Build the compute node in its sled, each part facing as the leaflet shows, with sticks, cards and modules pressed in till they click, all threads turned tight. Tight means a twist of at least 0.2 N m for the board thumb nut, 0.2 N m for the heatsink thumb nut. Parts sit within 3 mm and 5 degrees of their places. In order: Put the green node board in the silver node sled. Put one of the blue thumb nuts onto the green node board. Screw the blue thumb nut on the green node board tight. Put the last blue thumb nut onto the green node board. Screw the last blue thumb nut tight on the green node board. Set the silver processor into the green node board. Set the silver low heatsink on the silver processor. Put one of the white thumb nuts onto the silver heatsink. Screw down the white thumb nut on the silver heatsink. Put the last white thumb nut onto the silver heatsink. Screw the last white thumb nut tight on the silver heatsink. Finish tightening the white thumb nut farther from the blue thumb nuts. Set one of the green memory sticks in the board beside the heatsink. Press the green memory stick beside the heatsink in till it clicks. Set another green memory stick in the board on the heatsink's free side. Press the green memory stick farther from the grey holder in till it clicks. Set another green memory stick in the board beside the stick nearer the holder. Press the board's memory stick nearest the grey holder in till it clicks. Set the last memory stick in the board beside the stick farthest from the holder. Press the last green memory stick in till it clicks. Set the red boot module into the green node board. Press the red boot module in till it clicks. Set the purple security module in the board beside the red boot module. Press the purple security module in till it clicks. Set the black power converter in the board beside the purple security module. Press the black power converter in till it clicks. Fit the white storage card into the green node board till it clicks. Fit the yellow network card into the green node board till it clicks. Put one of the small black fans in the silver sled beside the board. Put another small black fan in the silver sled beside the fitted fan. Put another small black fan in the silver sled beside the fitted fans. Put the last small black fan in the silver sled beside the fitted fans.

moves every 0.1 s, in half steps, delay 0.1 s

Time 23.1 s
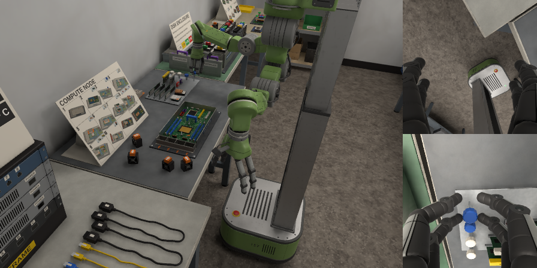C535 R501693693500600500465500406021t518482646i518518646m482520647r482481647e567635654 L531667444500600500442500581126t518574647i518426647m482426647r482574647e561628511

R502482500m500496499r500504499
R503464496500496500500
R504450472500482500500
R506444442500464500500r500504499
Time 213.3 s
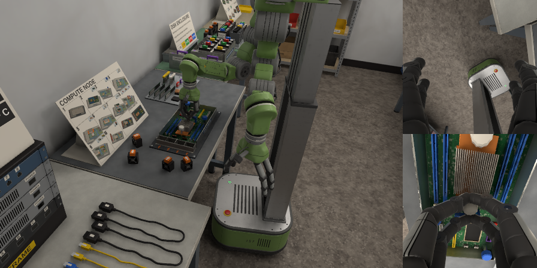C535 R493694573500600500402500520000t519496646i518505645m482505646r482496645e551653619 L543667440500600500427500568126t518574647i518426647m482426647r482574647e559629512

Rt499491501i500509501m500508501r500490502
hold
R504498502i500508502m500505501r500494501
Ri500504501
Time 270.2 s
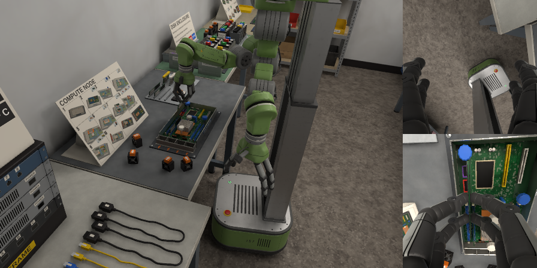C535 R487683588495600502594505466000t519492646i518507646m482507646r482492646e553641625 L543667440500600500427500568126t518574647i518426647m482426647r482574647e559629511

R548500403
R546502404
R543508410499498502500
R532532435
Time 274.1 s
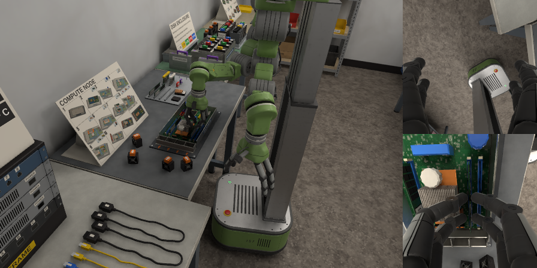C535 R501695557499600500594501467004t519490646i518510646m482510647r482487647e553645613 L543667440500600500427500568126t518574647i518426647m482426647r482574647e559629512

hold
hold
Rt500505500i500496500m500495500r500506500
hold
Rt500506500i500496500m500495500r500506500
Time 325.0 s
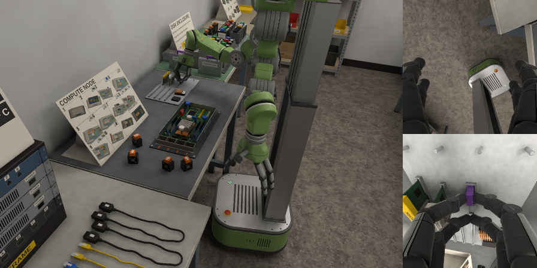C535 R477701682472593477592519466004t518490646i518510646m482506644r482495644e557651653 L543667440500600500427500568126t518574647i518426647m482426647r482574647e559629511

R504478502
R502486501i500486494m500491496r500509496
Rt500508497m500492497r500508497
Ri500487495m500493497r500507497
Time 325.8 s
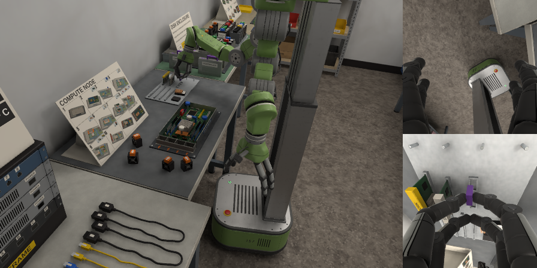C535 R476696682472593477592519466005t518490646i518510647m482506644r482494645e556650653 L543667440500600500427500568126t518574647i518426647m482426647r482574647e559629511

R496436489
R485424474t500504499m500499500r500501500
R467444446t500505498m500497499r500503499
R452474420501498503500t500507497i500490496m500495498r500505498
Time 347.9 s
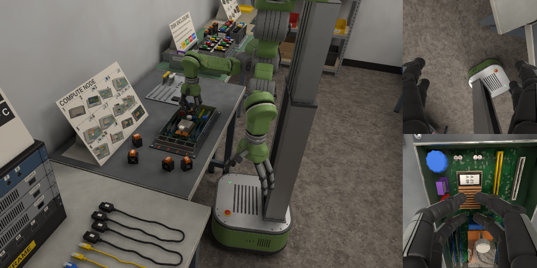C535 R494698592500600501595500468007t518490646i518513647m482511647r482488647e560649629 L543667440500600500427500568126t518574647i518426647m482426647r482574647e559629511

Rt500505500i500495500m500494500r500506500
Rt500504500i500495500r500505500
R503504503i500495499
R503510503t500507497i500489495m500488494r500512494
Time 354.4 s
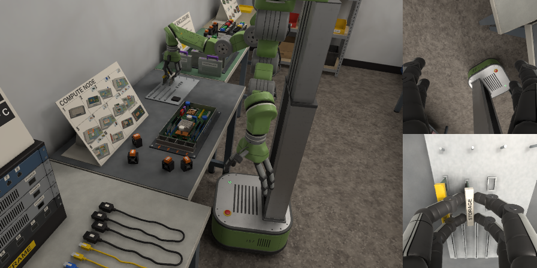C535 R465695684500600500594500465011t519487647i518513647m482513647r482488647e537639655 L543667440500600500427500568126t518574647i518426647m482426647r482574647e559629511

Rt500516493i500477489m500478489r500519490
R502496501m500479490
R502488501m500480491r500518492
R502480501i500479490m500481491
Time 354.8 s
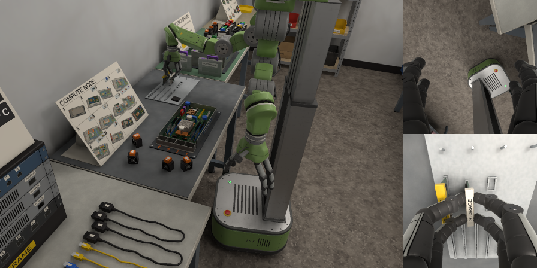C535 R465695684500600500594500465007t519489646i518511647m482511646r482489646e537639655 L543667440500600500427500568126t518574647i518426647m482426647r482574647e559629511

R502476501
R502478501
R502486501
hold
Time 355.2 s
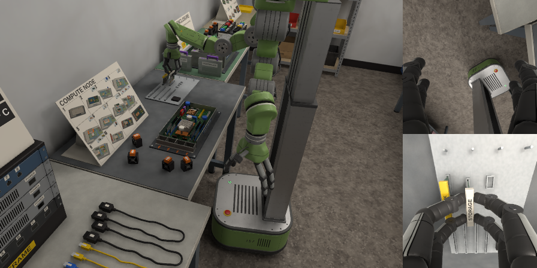C535 R465691684500600500594500465007t519489646i518511647m482511646r482489646e536638655 L543667440500600500427500568126t518574647i518426647m482426647r482574647e559629511

hold
R502482501
R503462497
R511440485
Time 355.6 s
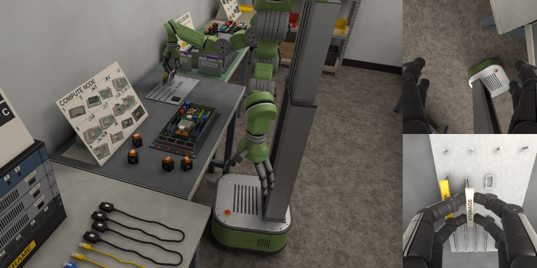C535 R465689684500600500594500465007t519489646i518511647m482511646r482489646e536637655 L543667440500600500427500568126t518574647i518426647m482426647r482574647e559629511

R521430466
R535450439
R549480417499500497500
R556498406500498496500
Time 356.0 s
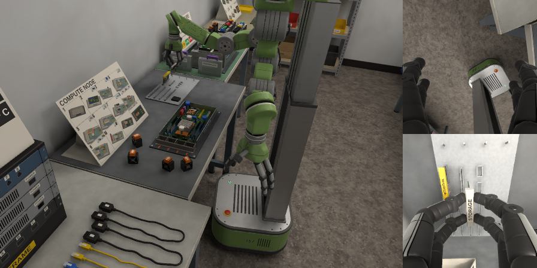C535 R469677676499600500594501465007t519489646i518511647m482511646r482489646e540634652 L543667441500600500427500568126t518574647i518426647m482426647r482574647e559629511

R555500404
R555502404497500497500
R556502405497500497500
R556502406497498497500
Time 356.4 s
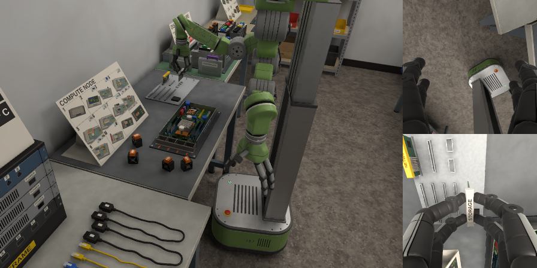C535 R481676656501600500594500466007t519489646i518511647m482511646r482489646e553637643 L543667440500600500427500568126t518574647i518426647m482426647r482574647e559629511

R556500405498498495500
R556500405
R556502405
R556502406
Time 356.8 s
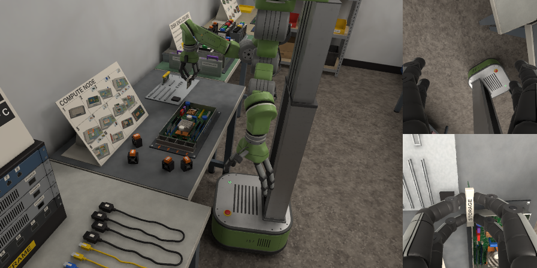C535 R492676635503600500594498467007t519489646i518511647m482511646r482489646e564638638 L543667440500600500427500568126t518574647i518426647m482426647r482574647e559629511

R556500406497500497500
R556500406498498495500
R554502406
R554504406
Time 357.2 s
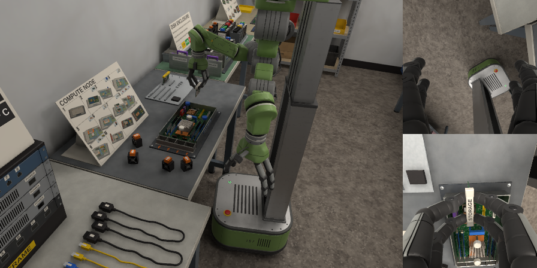C535 R504676614504600500594496467007t519489646i518511647m482511646r482489646e571639637 L543667440500600500427500568126t518574647i518426647m482426647r482574647e559629511

R553510412497500497500
R541532435
R524554460
R512554483t500516493i500478489m500482492r500517493
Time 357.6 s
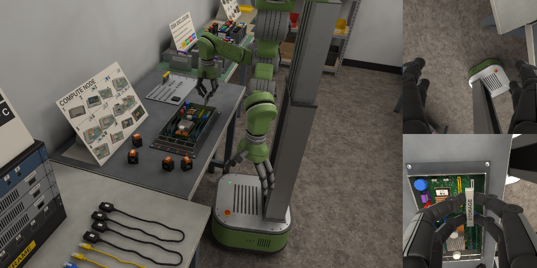C535 R514680596505600500594495468007t519489646i518511647m482511646r482489646e572642636 L543667440500600500427500568126t518574647i518426647m482426647r482574647e559629511

R503540497
R502522501
hold
hold
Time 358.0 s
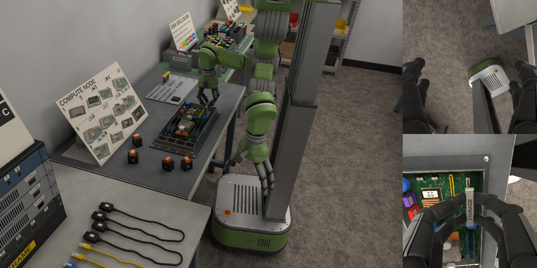C535 R516689593506600499594494467006t519489646i518511647m482511646r482489646e573649636 L543667440500600500427500568126t518574647i518426647m482426647r482574647e559629512

hold
R501506503499498502500
R501514503
R501516503
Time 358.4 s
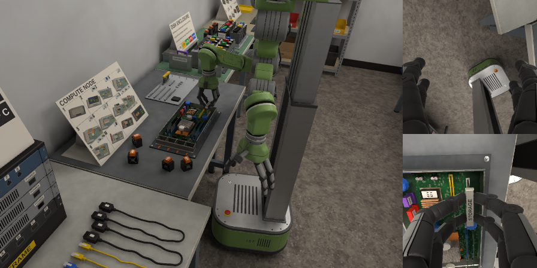C535 R516690594505600499595495468006t519489646i518511647m482511646r482489646e573649636 L543667440500600500427500568126t518574647i518426647m482426647r482574647e559629511

R501516503
hold
hold
Re505494504
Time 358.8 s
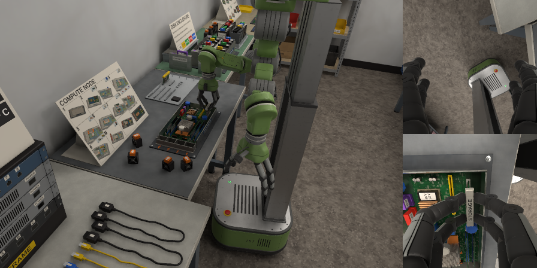C535 R516692594505600499595495468006t519489646i518511646m482511646r482489646e574651636 L543667440500600500427500568126t518574647i518426647m482426647r482574647e559629511

hold
hold
R502508501
R502516501
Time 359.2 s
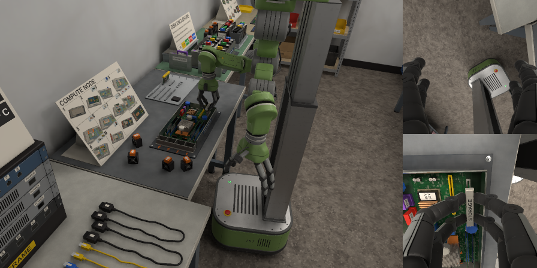C535 R516692594505600499595495468006t519489646i518511646m482511646r482489646e574650637 L543667440500600500427500568126t518574647i518426647m482426647r482574647e559629511

R504522502
R503526503500500500500
R504526502t500515493i500479490m500481491r500518491
R504530502
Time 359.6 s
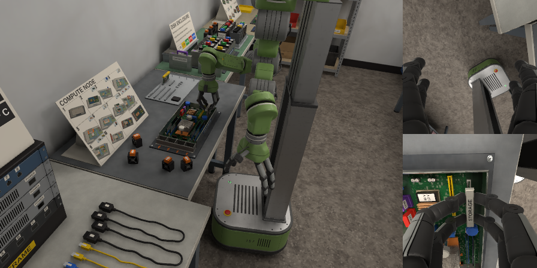C535 R516694594504600498595496468006t519489646i518511646m482511646r482489646e574651637 L544667441500600500427500568126t518574647i518426647m482426647r482574647e559629511

R504530502
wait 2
R504520502
R504514502
R504506502
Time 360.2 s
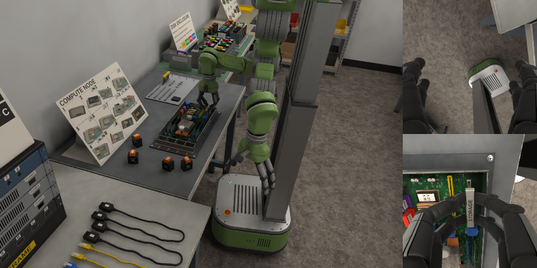C535 R516694594504600498595496468006t519490646i518511645m482511645r482489645e574652637 L544667441500600500427500568126t518574647i518426647m482426647r482574647e559629511

R504500502t500511496i500484494m500485495r500513495
R502500501t500504498i500494498m500495498r500505498
Rt500500499i500500499m500500499r500500499
Rt500499500i500501500m500501500r500499500
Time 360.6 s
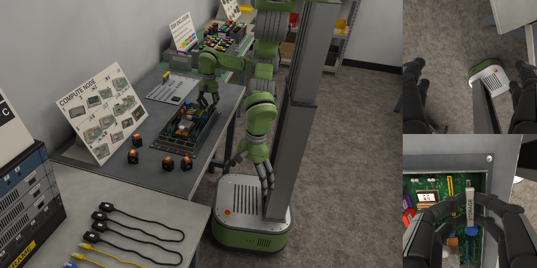C535 R516694594505600499595495468008t519488646i518513646m482512646r482488645e574651637 L543667440500600500427500568126t518574647i518426647m482426647r482574647e559629511

Rt500499500i500501500m500501500r500499500
Rt500498500i500502500m500502500r500498500
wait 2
Rt500499500
Rt500498500i500501500m500501500
Rm500502501r500499501
Ri500502500r500498501
Rt499499500
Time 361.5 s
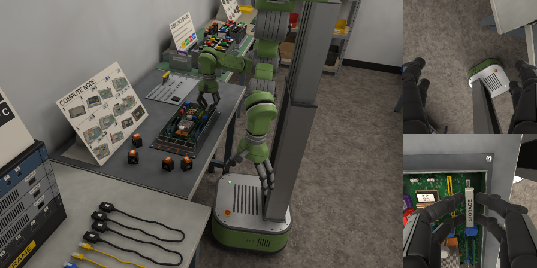C535 R516694593505600499595495468017t519484646i518516646m482516646r482484646e574651637 L543667440500600500427500568126t518574647i518426647m482426647r482574647e559629511

R501498503
R501486503
R501476503
R502470501
R502470501
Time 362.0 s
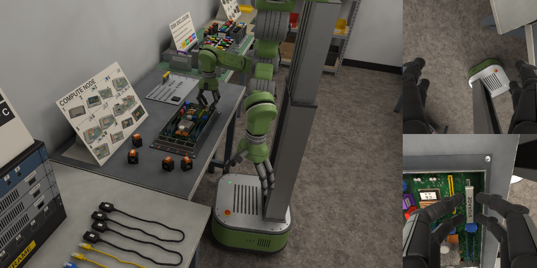C535 R516690594505600499595495468018t518483646i518517646m482516646r482484646e574650637 L543667440500600500427500568126t518574647i518426647m482426647r482574647e559629511

R502482501
hold
Re505488504
R501500503
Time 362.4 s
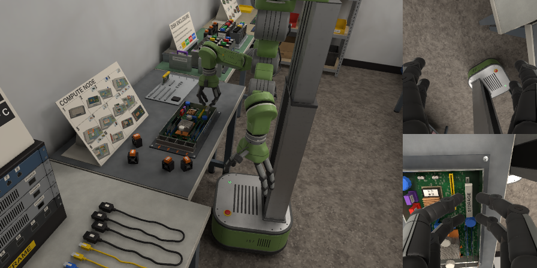C535 R516687593505600499595495468018t518483646i518517646m482516646r482484646e573648636 L543667440500600500427500568126t518574647i518426647m482426647r482574647e559629511

hold
R500498504t500499500i500501500m500502500r500498500
R493500517
R482500531
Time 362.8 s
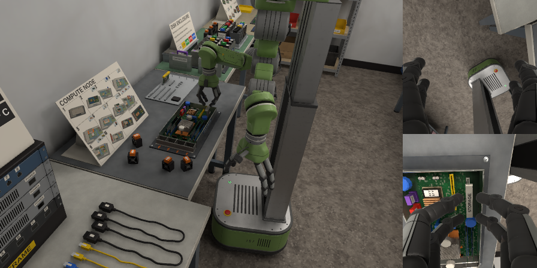C535 R516687594505600499595495468019t518483646i518517646m482517647r482483646e574647636 L543667440500600500427500568126t518574647i518426647m482426647r482574647e559629511

R467500556
R454500576
R448500586500502500500
R443500591
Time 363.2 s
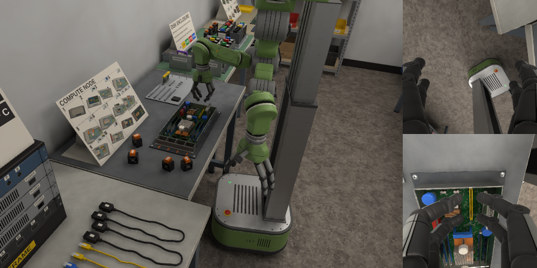C535 R507687607505600498595494468020t518482646i518518646m482518647r482482646e573646637 L543667440500600500427500568126t518574647i518426647m482426647r482574647e559629511

R443500591501500498500
R443498591501500498500
R443498593
R444498594500502500500
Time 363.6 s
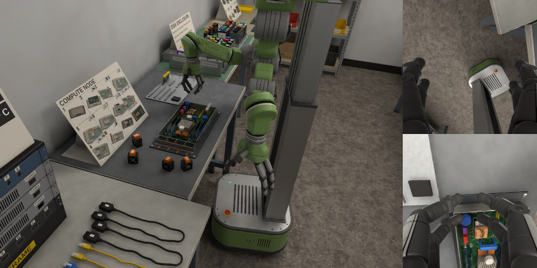C535 R495687626507600497594493468020t518482646i518518646m482518647r482482646e566644637 L543667440500600500427500568126t518574647i518426647m482426647r482574647e559629511

R445498592
R443498591
R443498591
R443500593502500501500
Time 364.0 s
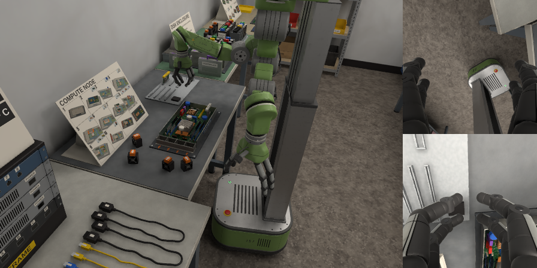C535 R481687649508600497594492467020t518482646i518518646m482518647r482482646e551640642 L543667440500600500427500568126t518574647i518426647m482426647r482574647e559629511

R443498593500502500500
R443498591
R443498591
R445498592502500501500
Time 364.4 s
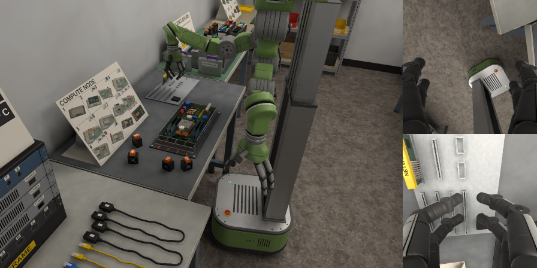C535 R470688666509600496594490466020t518482646i518518646m482518647r482482646e540637648 L543667440500600500427500568126t518574647i518426647m482426647r482574647e559629511

R446498590
R449500583500502500500
R463504560
R478508536
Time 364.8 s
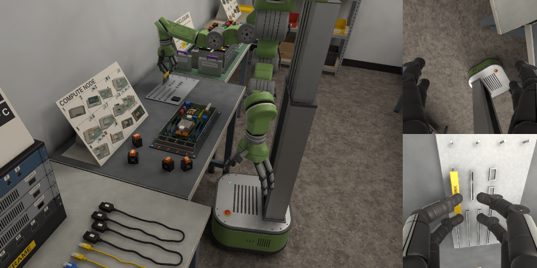C535 R458688684510599495593489465020t518482646i518518646m482518647r482482646e525630658 L543667440500600500427500568126t518574647i518426647m482426647r482574647e559629511

R491506516
hold
hold
hold
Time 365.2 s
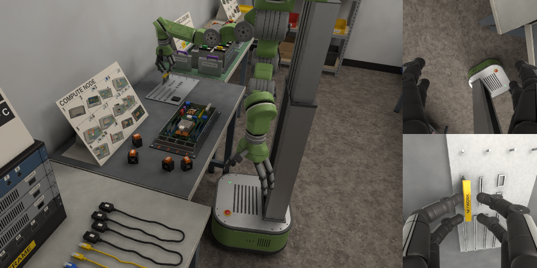C535 R456689688510599496593490465020t518482646i518518646m482518647r482482646e522628661 L543667440500600500427500568126t518574647i518426647m482426647r482574647e559629511

R498512499503498503500
R496526498502498505500
R498530499
R502524501501500503500
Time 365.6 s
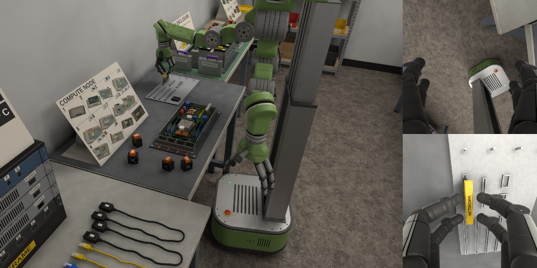C535 R455693687507600497594492466020t518482646i518518646m482518647r482482646e523629661 L543667440500600500427500568126t518574647i518426647m482426647r482574647e559629511

R504514502
hold
hold
Rt500502500i500498500m500497500r500502500
Rt500504500i500496500m500495500r500504500
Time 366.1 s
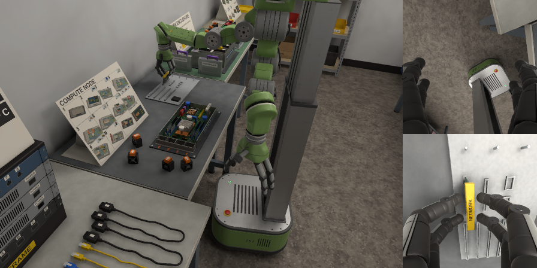C535 R456696687507600498594493466020t518482646i518518646m482518647r482482646e523631660 L543667440500600500427500568126t518574647i518426647m482426647r482574647e559629511

hold
Rt500504500i500496500m500495500r500504500
Rt500504500i500496500m500495500r500504500
Rt500504500i500496500m500495500r500504500
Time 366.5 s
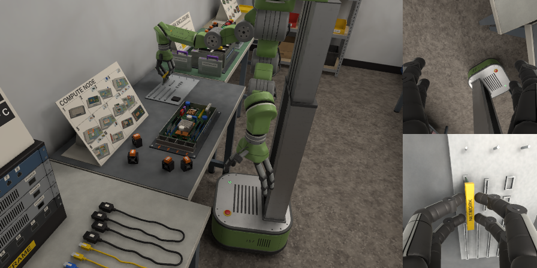C535 R455696687507600498594493466012t518486646i518514646m482514647r482485646e523631660 L543667440500600500427500568126t518574647i518426647m482426647r482574647e559629511

Rt500499500i500501500m500500499r500504500
Rt500503498i500496498m500494497r500504498
Rt500509496i500488495m500486494r500511495
Rt500514494i500481491m500479490r500517491
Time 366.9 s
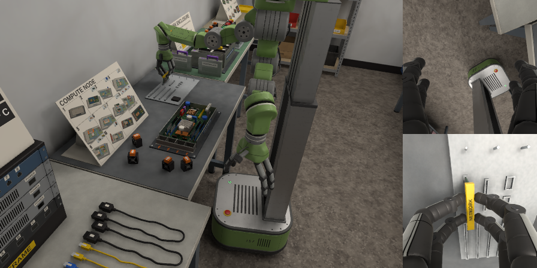C535 R456696687507600498594493466010t518487646i518513646m482513647r482488646e523631660 L543667440500600500427500568126t518574647i518426647m482426647r482574647e559629511

R502496501i500481492r500518492
R503488499r500518492
R503480499i500483492m500481491
R502476501
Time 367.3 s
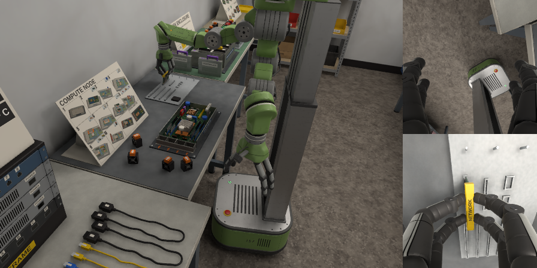C535 R455694687507600498594493466007t518488646i518511646m482511646r482488646e523631660 L543667440500600500427500568126t518574647i518426647m482426647r482574647e559629511

R502478501
R502486501
R502494501
hold
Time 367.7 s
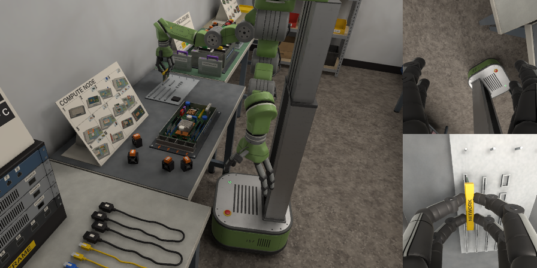C535 R455691687507600498594493466007t518488646i518511646m482511646r482488646e523630660 L543667440500600500427500568126t518574647i518426647m482426647r482574647e559629511

hold
R502482501
R503462497
R511438485
R523428466
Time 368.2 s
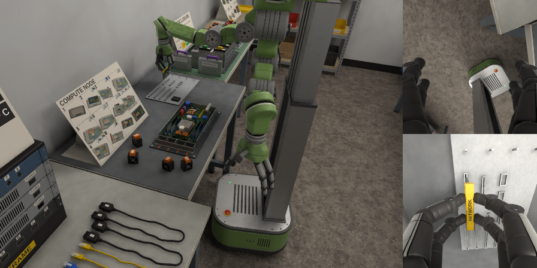C535 R456685687507600498594493466007t518488646i518511646m482511646r482488646e524628660 L543667441500600500427500568126t518574647i518426647m482426647r482574647e559629511

R538450438
R552482416
R557496403499498497500
R557498403
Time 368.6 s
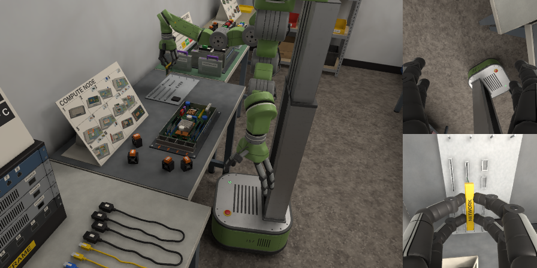C535 R463677675506600498594494466007t518488646i518511646m482511646r482488646e531630653 L543667440500600500427500568126t518574647i518426647m482426647r482574647e559629511

R557502403
R558502405499500497500
R557502407
R558500405
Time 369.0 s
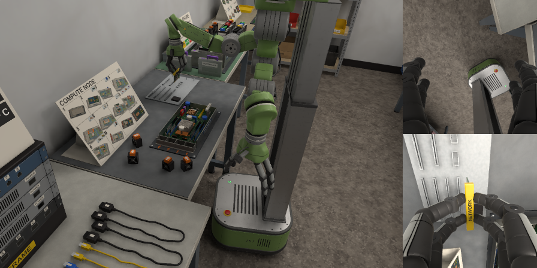C535 R476676651506600499594494467007t518488646i518511646m482511646r482488646e548634642 L543667440500600500427500568126t518574647i518426647m482426647r482574647e559629511

R559500403499498497500
R556502405
R556502405
R558502405
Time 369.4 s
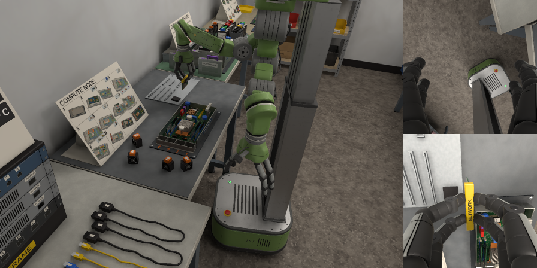C535 R487676633507600499594493467007t518488646i518511646m482511646r482488646e556636638 L543667440500600500427500568126t518574647i518426647m482426647r482574647e559629511

R558502405499500497500
R558502405
R558502405
R556508411
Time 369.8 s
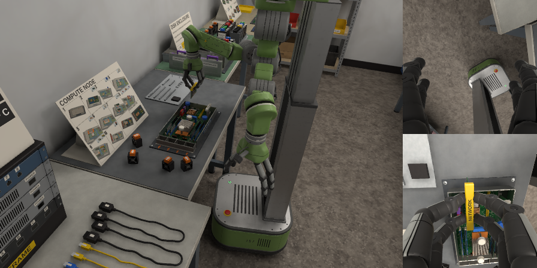C535 R499676612507600499594493467007t518488646i518511646m482511646r482488646e564637635 L543667440500600500427500568126t518574647i518426647m482426647r482574647e559629511

R541532435m500482492
R526556461
R512556483
R503542497498498499500
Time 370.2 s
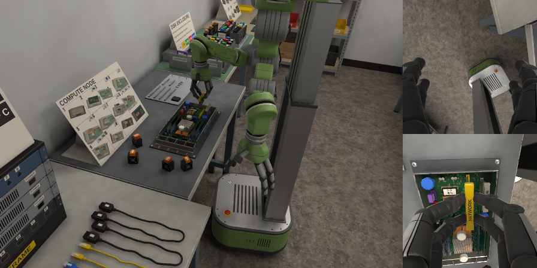C535 R508683597508600499594493467007t518488646i518511646m482511646r482488646e567643633 L543667440500600500427500568126t518574647i518426647m482426647r482574647e559629511

R502522501
hold
R502500501
hold
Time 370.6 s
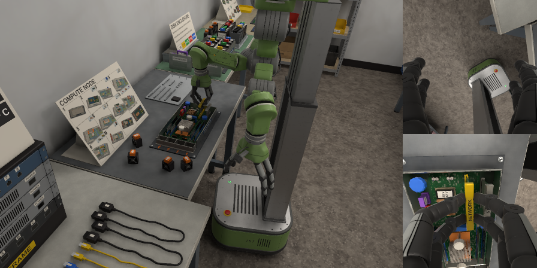C535 R508689596508600499594492468007t518488646i518511646m482511646r482488646e568647634 L543667440500600500427500568126t518574647i518426647m482426647r482574647e559629511

R501500503
R501506503
R501514503498500499500
R501516503
